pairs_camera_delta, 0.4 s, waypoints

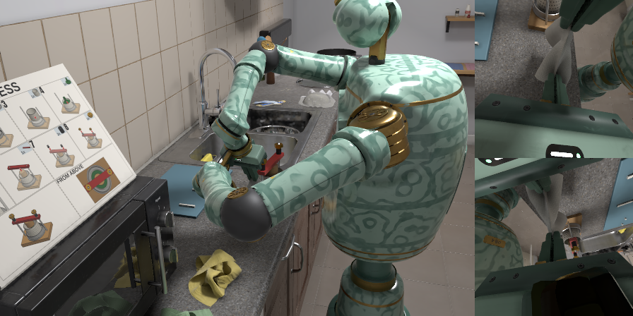R 43 50 1268, 29 60 74, -87 -16 46, 3. L 16 138 1250, 37 40 84, 87 16 -46, 2. Base. Camera 726, -4 -92 -39

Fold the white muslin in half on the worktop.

R: position x=-19 y=+24 z=+16 rotation rx=-2.5 ry=-10.8 rz=-3.5 grip=-3 | L: position x=-8 y=+24 z=+5 rotation rx=-2.0 ry=-10.7 rz=-3.6 grip=-2 | base forward=+0 left=+0 turn_left=+0.0
